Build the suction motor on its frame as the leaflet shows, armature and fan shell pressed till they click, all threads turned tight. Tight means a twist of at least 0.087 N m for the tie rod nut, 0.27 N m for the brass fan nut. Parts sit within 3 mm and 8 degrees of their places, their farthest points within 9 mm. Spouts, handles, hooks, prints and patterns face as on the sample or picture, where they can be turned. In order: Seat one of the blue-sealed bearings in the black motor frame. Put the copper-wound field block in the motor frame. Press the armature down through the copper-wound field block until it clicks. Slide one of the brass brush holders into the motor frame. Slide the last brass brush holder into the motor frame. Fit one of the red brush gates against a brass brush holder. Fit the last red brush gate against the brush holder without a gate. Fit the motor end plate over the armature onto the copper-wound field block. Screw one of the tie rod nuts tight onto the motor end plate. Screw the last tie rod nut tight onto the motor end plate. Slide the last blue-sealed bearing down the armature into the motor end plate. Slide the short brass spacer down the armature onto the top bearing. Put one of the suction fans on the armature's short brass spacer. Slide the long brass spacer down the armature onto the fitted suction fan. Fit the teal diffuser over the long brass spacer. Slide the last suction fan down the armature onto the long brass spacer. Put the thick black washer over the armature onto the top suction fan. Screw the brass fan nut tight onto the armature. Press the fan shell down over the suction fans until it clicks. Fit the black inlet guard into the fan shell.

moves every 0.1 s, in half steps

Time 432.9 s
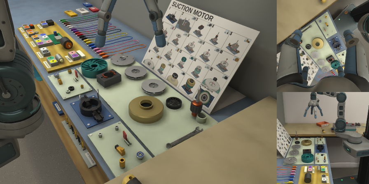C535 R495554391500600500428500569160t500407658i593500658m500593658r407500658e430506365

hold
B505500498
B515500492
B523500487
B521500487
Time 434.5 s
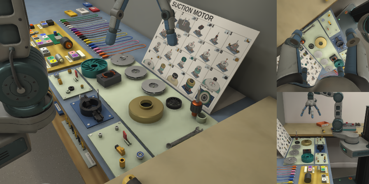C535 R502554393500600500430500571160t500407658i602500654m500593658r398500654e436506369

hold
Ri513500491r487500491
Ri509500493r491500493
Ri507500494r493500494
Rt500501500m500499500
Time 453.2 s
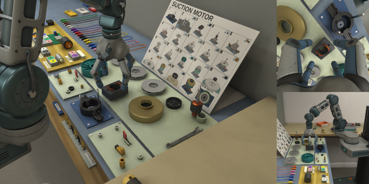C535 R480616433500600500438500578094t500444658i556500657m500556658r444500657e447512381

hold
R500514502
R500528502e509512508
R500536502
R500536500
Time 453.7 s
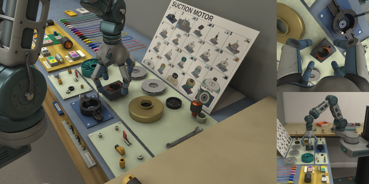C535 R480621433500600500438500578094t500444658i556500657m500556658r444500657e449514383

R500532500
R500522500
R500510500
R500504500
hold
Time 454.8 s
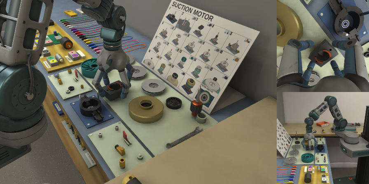C535 R480625433500600500438500578084t500449658i552500657m500552658r448500657e450516385

Rt500505500i495500500m500495500r505500500
Rt500506500i495500500m500495500r505500500
Rt500506500i495500500m500495500r505500500
Rt500506500i501500500m500494500r499500500
Rt500506500i501500500m500494500r499500500
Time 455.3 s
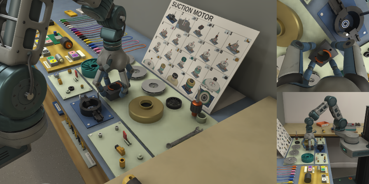C535 R480625433500600500438500578067t500458658i547500658m500544658r453500658e450515385

Rt500506500m500494500
Rt500506500m500494500
Rt500506500m500494500r501500500
Rt500501500m500494500
Rt500508497i488500497m500489496r512500497
Rt500515494i476500494m500477491r524500494
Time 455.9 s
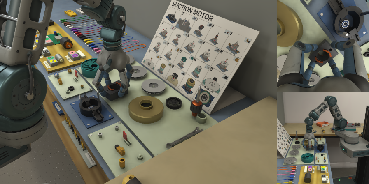C535 R480625433500600500438500578053t500465658i546500657m500537658r453500657e450515385

Rt500522490i468500489m500469485r533500489
Rt500521491
Ri470500490r531500489
Rt500520492
hold
R500496500
R498484500
R498468500
R494452497500502498500
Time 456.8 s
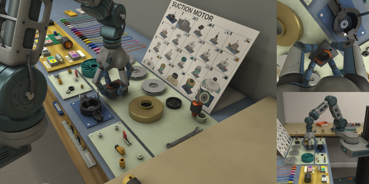C535 R480623433500600500438500578052t500466657i545500657m500536657r454500657e449515384

R492438490
R478426477500504500500
R466420463
R449434445500506502500
R438456433500510502500
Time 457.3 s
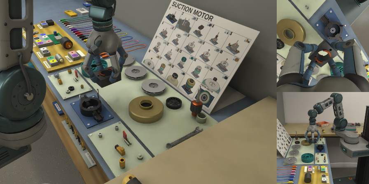C535 R473606426500600500441500581052t500466657i545500657m500536657r454500657e440508369

R436480431500510500500
R443494436500508500500
R463512458500506502500
R483522480
R495516495
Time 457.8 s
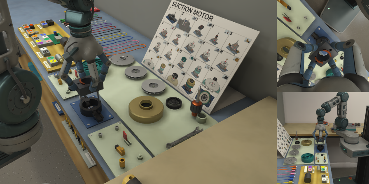C535 R461606412500600501446499584052t500466657i545500657m500536657r454500657e432506356

R498504500
hold
hold
hold
hold
R498500500
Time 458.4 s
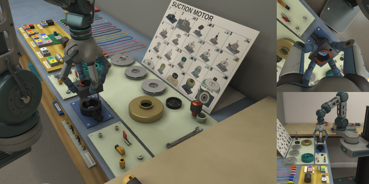C535 R461607412500600500446500584052t500466657i545500657m500536657r454500657e432506356

R498504500
R500506500
R500506500
R500506498
R498506500
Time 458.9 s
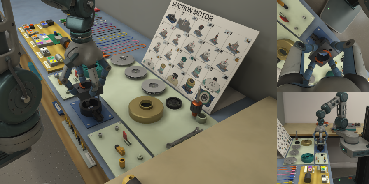C535 R460609412500600500446500584052t500466657i545500657m500536657r454500657e433507357

R500506500
R500506500
R500506500
R500502500
hold
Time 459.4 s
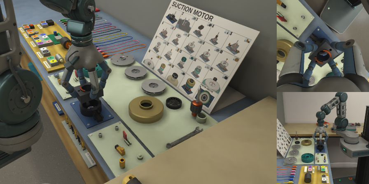C535 R461612412500600500446500584052t500466657i545500657m500536657r454500657e434507359

hold
R500508500
R500518500
R498526500
R498526500
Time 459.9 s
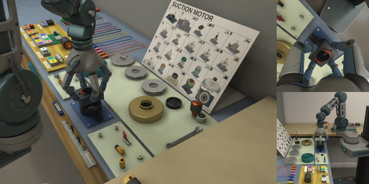C535 R460616412500600500446500584052t500466657i545500657m500536657r454500657e435507361

R500524500
R500520500
R500510500
hold
hold
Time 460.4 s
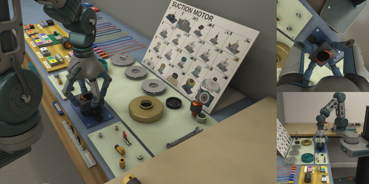C535 R460621412500600500446499584052t500466657i545500657m500536657r454500657e436507364

R500502500t500515494i477500493m500476490r523500493
Rt500505498i492500498m500492497r508500498
Rt500499500i501500500m500501500r499500500
Rt500497500i503500500m500503500r497500500
Rt500495500i505500500m500505500r495500500
Rt500481500i515500500m500517500r486500500
Rt500483500i513500500
Rt500488500i506500500m500511500r494500500
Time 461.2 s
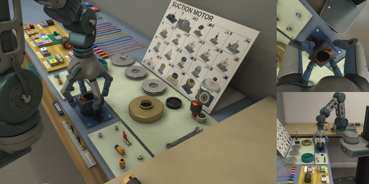C535 R461621412500600500446499584082t500449657i557500657m500550658r443500657e436508364

Rt500497500i497500500r503500500
Ri494500500r506500500
R500498500
R500488500
R500480500
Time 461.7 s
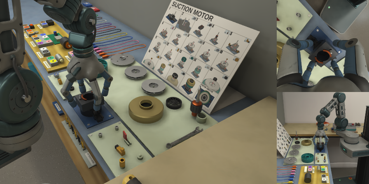C535 R461620412500600500446499584088t500446657i554500657m500554658r446500657e436507364

R498476500
R500478500498500498500
R500486500
hold
hold
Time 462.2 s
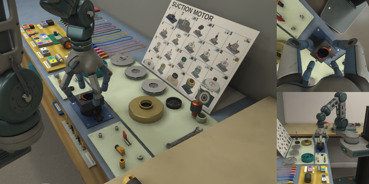C535 R460616412501600500446501584088t500446657i554500657m500554658r446500657e435507361

hold
R500484500t500512500i488500500m500488500r512500500
R500466500
R504458499t500512500i488500500m500488500r512500500
R510462500500502500500t500512500i488500500m500487500r512500500
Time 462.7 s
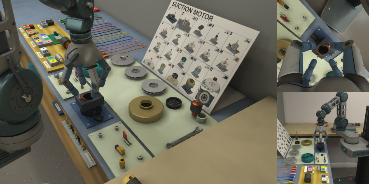C535 R461609412501600500446501584064t500459657i542500657m500542658r458500657e433506358

R516474499500504502500t500512500i488500500m500487500r512500500
R523484496500508502500t500512500i489500500m500487500r512500500
R546488495500512500500t500510500i488500500m500489500r512500500
R573486494500518500500t500505500i495500500m500494500r505500500
R596482490500524500500t500504500i495500500m500495500r505500500
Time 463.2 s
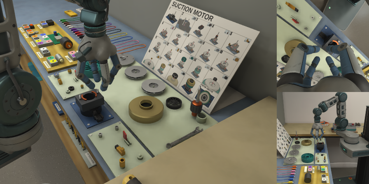C535 R473604411500600500456500590034t500474658i527500657m500527658r473500658e435507358

R608480488500530500500t500503499i496500499m500495498r504500499
R614480488500530498500t500509496i487500495m500486494r514500494e548516524
R616480488500530498500t500501500i498500500m500499500r501500500
R614480488500530498500t500498501i501500501m500503501
R616480490500530498500
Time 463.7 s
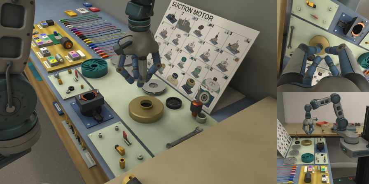C535 R501599408500600500480500598024t500478657i522500656m500521656r478500656e448511365

R616480490498530498500
R616480488498530498500
R614482489500530498500
R614484489500530498500
R608492488500528498500
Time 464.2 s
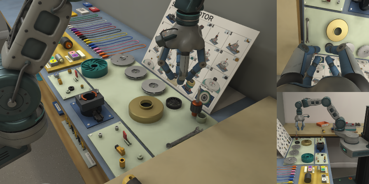C535 R534594404500600500510500600030t500476657i524500657m500524657r476500657e467519374

R595502492500526498500
R568514495500518498500
R541522498500510498500
R516516499498504498500
R504504501
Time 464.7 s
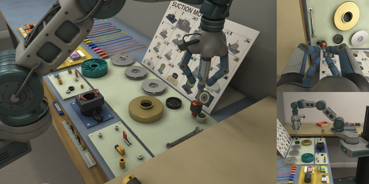C535 R547597403500600500522500598030t500476657i524500657m500524657r476500657e480529378

R500500502500500498500
hold
R500500500
R500502502
R500514502
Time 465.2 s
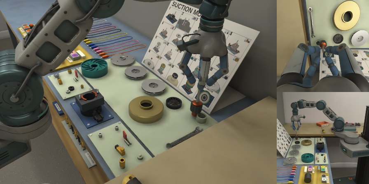C535 R547598403501600500522500598030t500476657i524500657m500524657r476500657e479528378

R500530500
R500542500
R500548500
R500548502500500500500
R500544500
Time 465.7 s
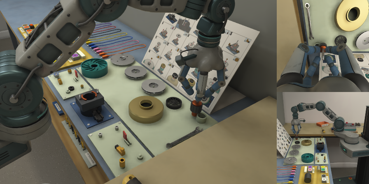C535 R547608403500600500522500598030t500476657i524500657m500524657r476500657e481530378

R500536500
R500526500e505512495
hold
R500504498
hold
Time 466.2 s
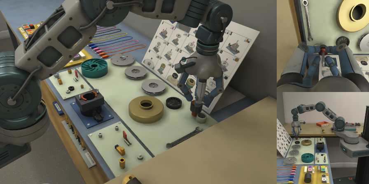C535 R547614403500600500522500598030t500476657i524500657m500524657r476500657e482532378

hold
Rt500504500i496500500m500496500r505500500
hold
Rt500505500i496500500
Rt500505500i496500500m500496500r505500500
Rt500505500i496500500m500496500r505500500
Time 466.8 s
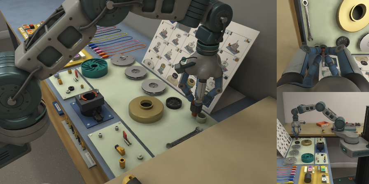C535 R547614403500600500522500598020t500481657i520500657m500520657r481500657e482532378

Rt500505500i496500500m500496500r505500500
Rt500505500i496500500m500496500r505500500
Rt500505500i496500500m500496500r505500500
Rt500505500i496500500m500496500r505500500
Rt500505500i496500500m500496500r505500500
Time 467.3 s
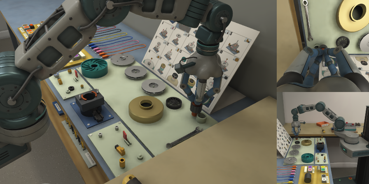C535 R547614403500600500522500598007t500489658i514500657m500514657r488500658e482532378

Rt500505500i495500500m500496500r505500500
Rt500500499i497500500m500501500r500500499
Rt500509494i487500492m500487492r514500491
Rt500518488i474500482m500474482r527500481
Rt500519489i474500482m500472482r528500481
Rt500516490i476500484m500475484r525500483
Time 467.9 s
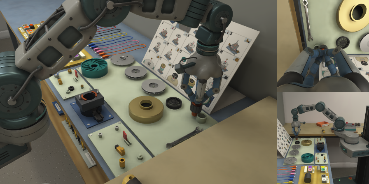C535 R547614403500600500522500598002t500492656i511500657m500513657r490500657e482532378

Rt500515491r525500484
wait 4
R500496500
hold
hold
hold
R498482502
R494466501
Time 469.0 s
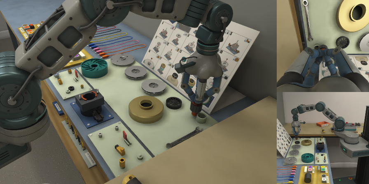C535 R547613403500600500522500598002t500492656i511500657m500513657r490500657e481532378

R479458502
R459460502t500516490i475501482m500473482r526501482
R431466507t500518489i472501480m500470480r529501479
R406474510t500520487i469501476m500467476r532501476
R394478510t500521486i467501475m500466475r534501474
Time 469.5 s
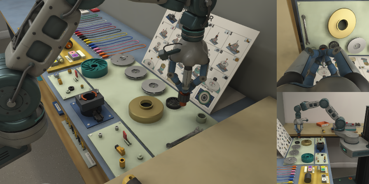C535 R537605404501600500522500598001t500492656i511500657m500513657r491500657e470522374

R390478509i467501475r534501474
R390478511i468501475r533501474
R388480511
R388482511
R390484511
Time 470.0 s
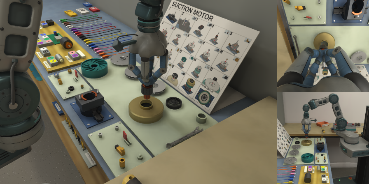C535 R505599407501600500522500598001t500492656i511500656m500513657r491500657e449510367

R389484513i467501474r533501474
R388484513i467501474m500466474r533501474
R388484511i467501474r533501474
R390486511i467501474r533501474
R398490511i467501474r533501474
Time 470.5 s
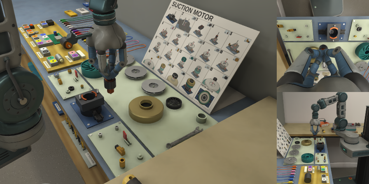C535 R476596410501600500522499598001t500492656i511500656m500513656r491500657e433506356

R410494511i467501474r533501474
R435504508i467502474r533502474
R460512507i467502474r533502474
R481510502i467502474r533502474
Rt500520487i467502474r533502474
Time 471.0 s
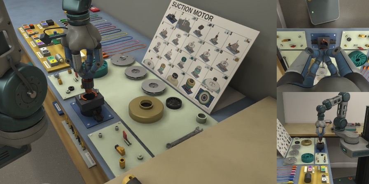C535 R461597412501600500522500598001t500492656i511500656m500513656r491500657e429507351

Ri467502474r533502474
Ri467502474r533502474
Ri467502474r533502474
Ri467502474r533502474
R500504502i467502474r533502474
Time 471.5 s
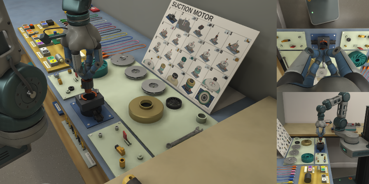C535 R460597412500600500522500598001t500492656i511500656m500513656r491500657e429507352

R499514504i467502474r533502474
R501524504i467502474r533502474
R500532502498500502500i467502474r533502474
R500538500i467502474r533502474
R500538500i467502474m499465474r533502474
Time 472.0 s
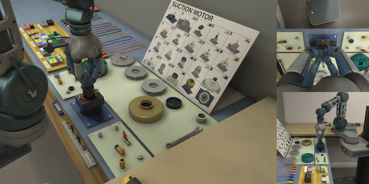C535 R461606412499600499522501598001t500492656i511500656m500513656r491500657e431506356

R500536498i467502474m499465474r533502474
R500530500i467502474r533502474
R500520500i467502474r533502474
R500508500i467503474r533503474
Ri467503474r533503474
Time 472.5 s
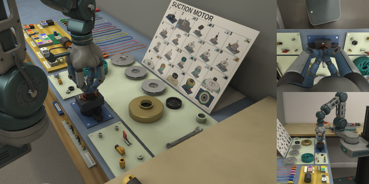C535 R461612412500600499522501598001t500492656i511500656m500512656r491500657e433506360

Rt500519487i467503474r533503474
Ri467503474r533503474
Ri467503474m499465473r533503474
R500500500500500498500t500519488i467503474m499465473r533503474
R500504500i467503474m499465473r533503474
R498506500i467503474m499465473r533503474
R500506500i467503474m499465473r533503474
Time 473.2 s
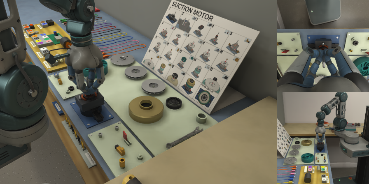C535 R461613412500600499522501598001t500492656i511500656m500512656r491500657e433506360

R500506500i467503474m499465473r533503474
R500506500i467503474m499465473r533503474
R500506500i467503474m499465473r533503474
R500506500i467503474m499465473r533503474
Ri467503474m499465473r533503474
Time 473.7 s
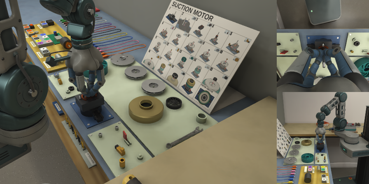C535 R461614412500600499522501598001t500492656i511500656m500512656r491500657e434506361

R500498500i467503474m499465473r533503474
Ri467503474m499465473r533503474
Ri467503474m499465473r533503474
Ri467503474m499465473r533503474
Ri467503474m499465473r533503474
Ri467503474m499465473r533503475
Rt500518488i467503473r533503474
R500502500i467503473r533503474
R500508500i467503473m499465472r533503474
R500512500t500518489i467503474m499465473r533503474
R498516500i467503474m499465474r533503475
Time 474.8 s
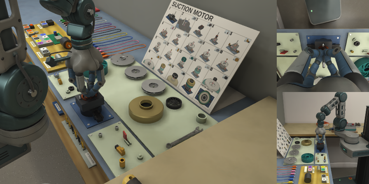C535 R461615412501600500522500598001t500492656i510500656m500512656r491500657e434506361

R498518500i467503474m499466474r533503475
R500522498t500522485i468500476m500467476r533500474
R500524498
hold
hold
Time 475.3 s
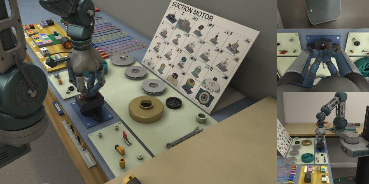C535 R461615412501600500522500598001t500493656i510500656m500512656r491500656e434506361

R498514500
R498506498
R498500500500498502500
R498494500
R498492500
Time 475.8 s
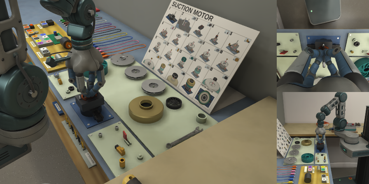C535 R461615412500600500521500598001t500493656i511500656m500513657r491500656e434507361

hold
hold
R498498500
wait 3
R500498500
hold
Rt500521485
Rt500520485i469500476r532500474
Rt500519487i470500477m500468477r530500476
R498500500t500508494i486500490m500484490r514500490
Rt500498500i503500500m500501500r497500500
Rt500495500i505500500m500503500r495500500
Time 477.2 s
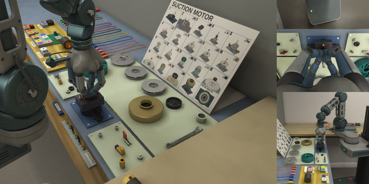C535 R461615412500600500521500598003t500491656i512500656m500513656r490500656e434506361

Rt500493500i507500500m500505500r493500500
R500500500t500485501i513500501m500512500r486500501
Ri510500501m500512500
Rm500506501r492500501
Rm500501501
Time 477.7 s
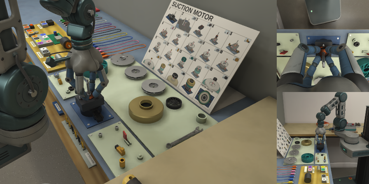C535 R460615412500600500521500598031t500476657i524500657m500525657r476500657e434506361

R500490500t500500501
R500472500m500498500
R500450502m500499500
R500434502i499500500r501500500
R500436500
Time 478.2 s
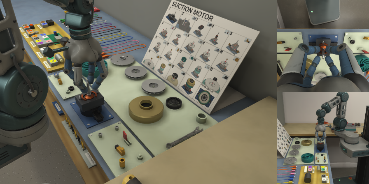C535 R460605412500600500521500598029t500475658i525500657m500524658r475500657e431507355

R500450500t500501500
R500470500
hold
R500498500
hold
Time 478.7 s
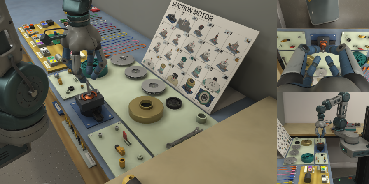C535 R460598412500600500521500598028t500476658i524500657m500524658r476500657e429507352

hold
hold
hold
R502502502
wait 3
Rt500504500i507500501m500496500r508500501
Ri507500500r519500491
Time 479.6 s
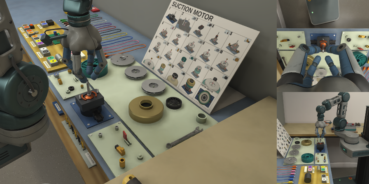C535 R461598412500600500521500598025t500478658i527500658m500522658r479500658e430507353

Rm500497500r519500491
Rr518500490
Rr517500488
Rr516500487
Rr515500487
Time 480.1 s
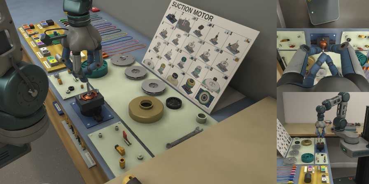C535 R461598412500600500521500598021t500480658i531500657m500520658r507500641e430507353

Rr514500486
Rr513500485
Rr510500486
Rr507500489
Rr504500491
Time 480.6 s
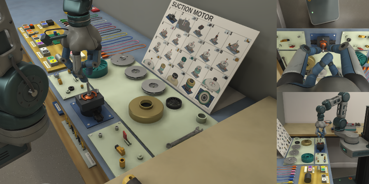C535 R461598412500600500521500598021t500480658i531500657m500520658r523500622e430507353

R500498498r502500492
R501490496502502500500r501500493
R503482494r501500493
R507484487502504502500r500500493
R512494480502508502500r500500493
